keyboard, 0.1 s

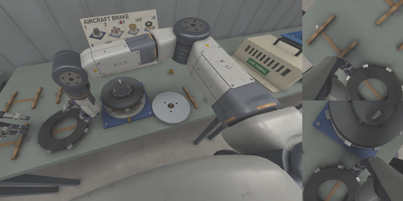R -280 382 227, -75 64 -17, 62 77 16, 70, tips 15 4 125, 24 89 126, 7 89 125, -10 40 66, -22 39 60. L -459 379 182, 74 65 19, 63 -76 15, 70, tips 15 -4 124, 24 -89 126, 7 -89 125, -10 -40 66, -21 -39 60. Base. Head -17 53. Camera 475, 0 80 61, 100 0 0

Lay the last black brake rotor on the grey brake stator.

R> f2 x1 L> f3 x1
